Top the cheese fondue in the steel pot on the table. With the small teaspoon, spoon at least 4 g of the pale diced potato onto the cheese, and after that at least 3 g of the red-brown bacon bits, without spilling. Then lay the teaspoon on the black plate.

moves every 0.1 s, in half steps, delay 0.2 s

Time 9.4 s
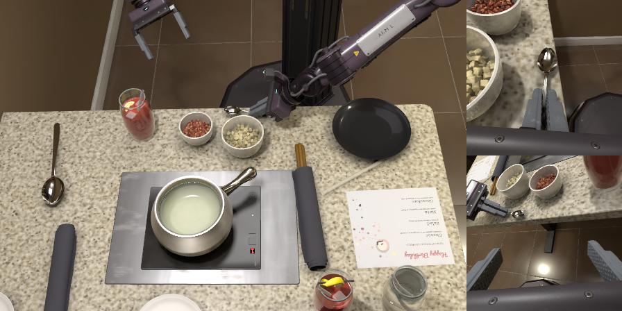C555 R441774529543561433411540479110e432728647 L495799491430570513517500598006e602705501

L503460499499496496500
L505450497498494493500
L506446494500490487500
L509446490500486481500
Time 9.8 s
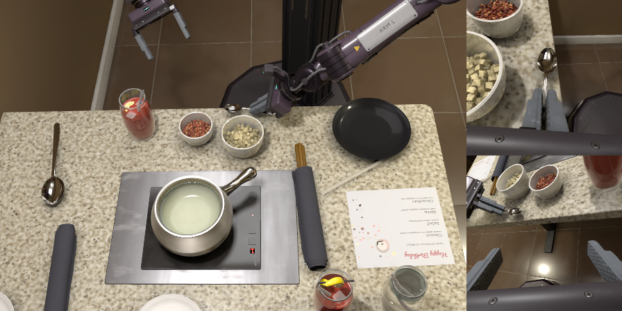C555 R441774529543561433411540479110e432728647 L495794491431572511516500599006e603701500

L513448485499484477500
L514450481498480472500
L516454478499478470500
L518458476502478469500
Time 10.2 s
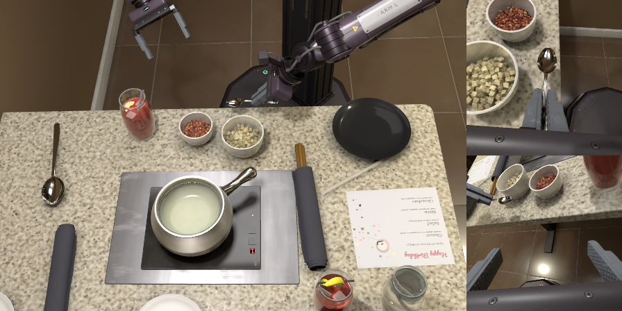C555 R441774529543561433411540479110e432728647 L498783488441581504506499600006e604689494

L517466474503478470500
L515472471503478470500
L515480471503478470500
L514486471505478470500e434556477
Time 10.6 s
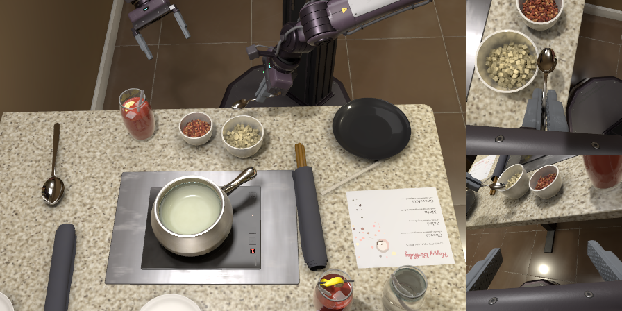C555 R441774529543560433411540479110e432728647 L501774483461592497489499599006e600690490

L509490473507482473500e434534469
L504494480507486479500e440506464
L502498486506488481500e450478459
L504498487505490485500e460464462
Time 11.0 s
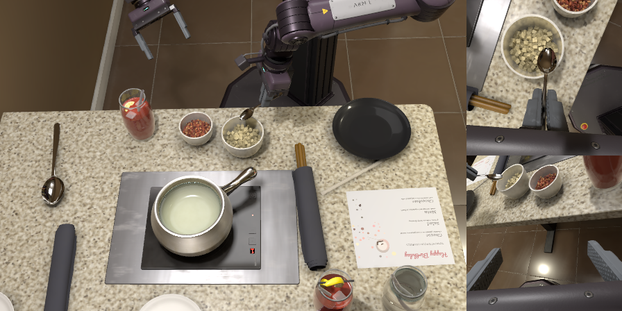C555 R441774529543561433411540479110e432728647 L504771476482598495473500596006e589700486

L506498487504492489500e471466472
L506498496502494494500e483484486
R501498503 L502498501
hold
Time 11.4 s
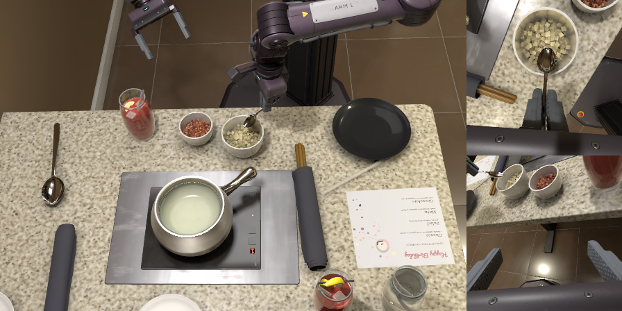C555 R441774529543561433411540479110e432728647 L504771472494600498465500594006e581693478

hold
L499498502
hold
L499502504501502496500e484494491
L501506504501502490500e469480480
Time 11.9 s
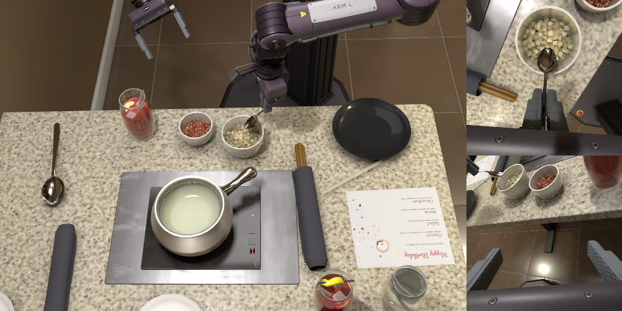C555 R441774529543561433411540479110e432728647 L505771472494600498464500593006e580693478

L501508504503504484500e450468472
L503512505505506478500e437458467
L505514504504504474500e424460469
L506516502502504473500e419470476
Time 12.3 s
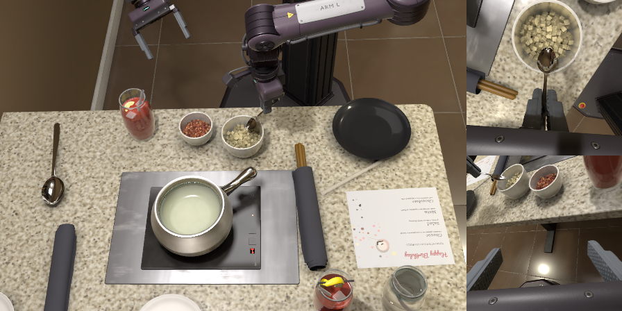C555 R441774529543561433411540479110e432728647 L505773472503600500466501594006e575689474

L504518501503504478500e421476483
L498520499502502486500e438486491
L492522498500502494500e461496496
L490522497497502501500e479506500
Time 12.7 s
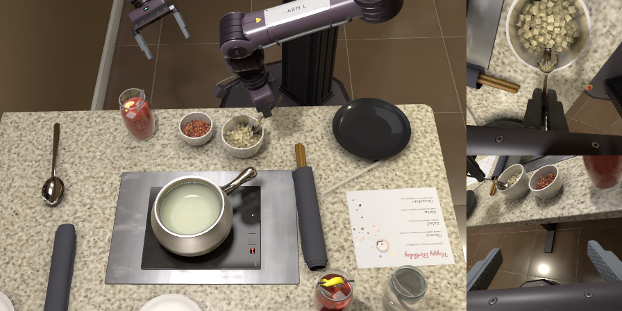C555 R441774529543560433411540479110e432728647 L505776472520598503469504595006e559681469

L487520496495500509500
L485518495494500519500
L485518495492500525500
L485514495490500526500
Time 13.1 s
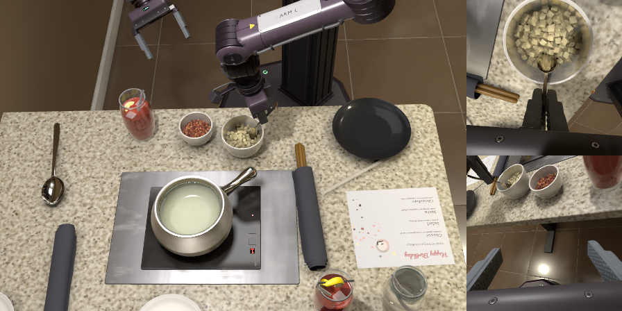C555 R441774529543560433411540479110e432728647 L503781471520598501470505595006e554681469

L485514495490500526500
L488512498490500526500
L490510499490500526500
L490508497490500526500
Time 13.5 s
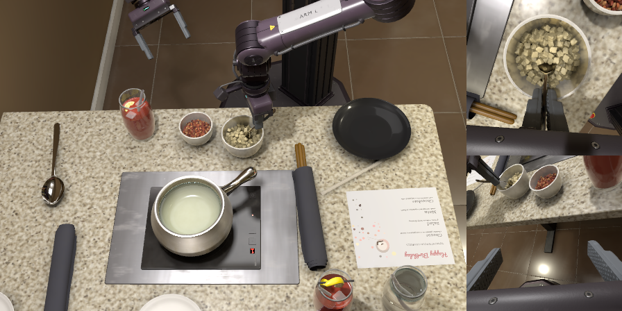C555 R441774529543561433411540479110e432728647 L499785470499600493469506595006e564682470

L490506497491500527500
L492500499491500527500
L494496500489500528500
L497494501489500528500
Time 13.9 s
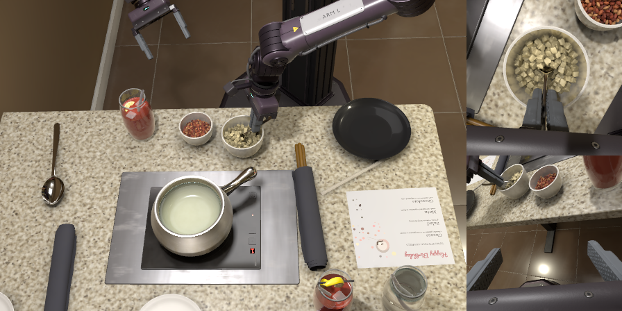C555 R441774529543560433411540479110e432728647 L497787469482598487468507594006e574682473

L501492503490500526500
L505492504490500526500
L509492505490500524500
L513490506493500523500
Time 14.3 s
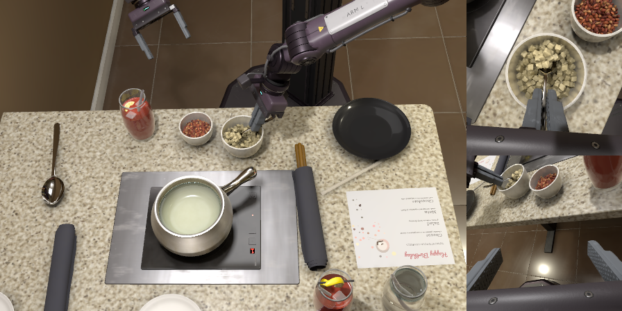C555 R441774529543561433411540479110e432728647 L496786469461590479466507594006e585680477

L515490507493500521500
L515492507491500520500
L513494506491500522500
L512496508490500526500
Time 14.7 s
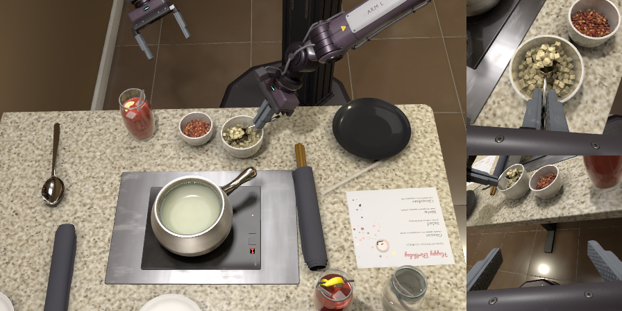C555 R441774529543561433411540479110e432728647 L499784470447581474465507593006e593678482

L511494506490500526500
L507490504490500526500
L505488504490500524500
L505488504492500518500
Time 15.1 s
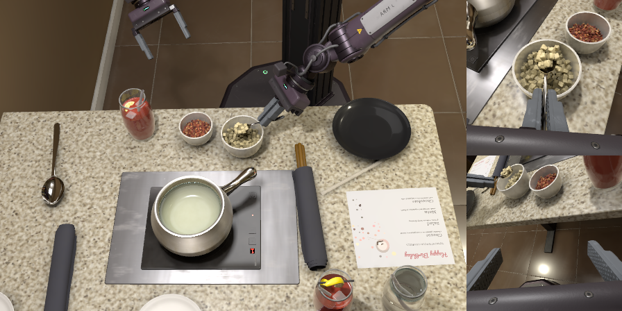C555 R441774529543561433411540479110e432728647 L502783471433568469464507593006e596678484

L504490501494500513500
L501494503498500508500
hold
hold
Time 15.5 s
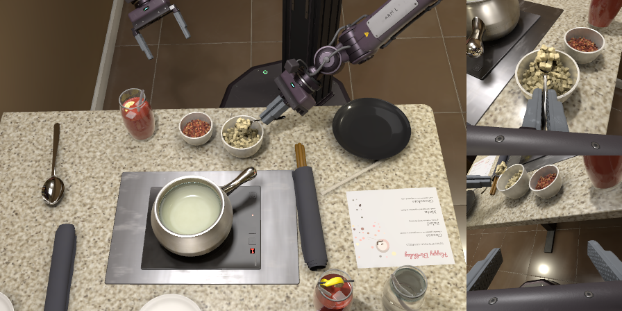C555 R441774529543561433411540479110e432728647 L502781471425557466463507593006e596680484

hold
hold
hold
L496494499499498502500
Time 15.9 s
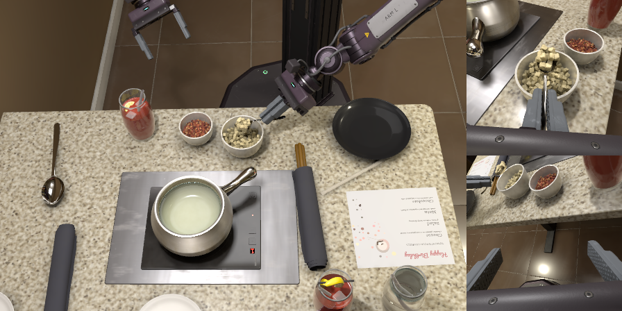C555 R441774529543561433411540479110e432728647 L502781471425557466463507593006e596680484

L493488496499496502500
L489478488499492502500
L483468480497490501500
L476462469498486499500
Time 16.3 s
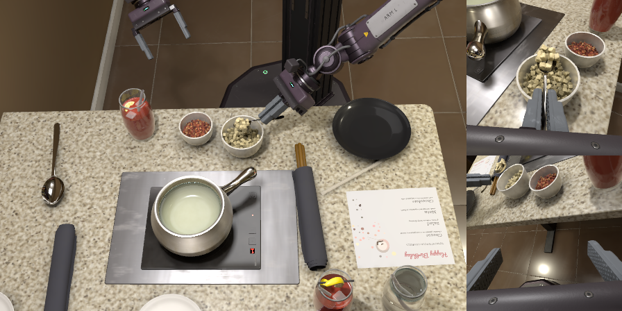C555 R441774529543561433411540479110e432728647 L502780470425556465462507592006e596680484

L473460460501482498500
L466462456503480497500
L463468452503480497500
L459476451501478496500
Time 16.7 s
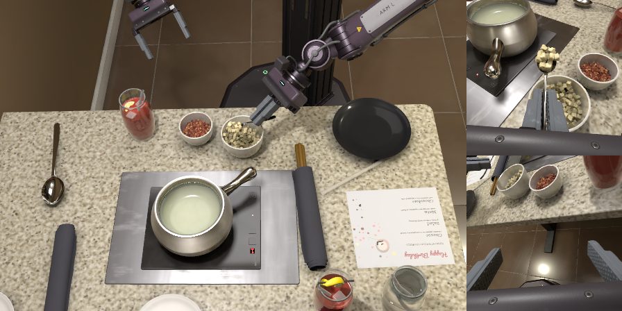C555 R441774529543561433411540479110e432728647 L496772462431557455450507586006e597678484

L460486449501474498500
L458492449501472498500e450520472
L458496449501472498500
L458498449501474498500
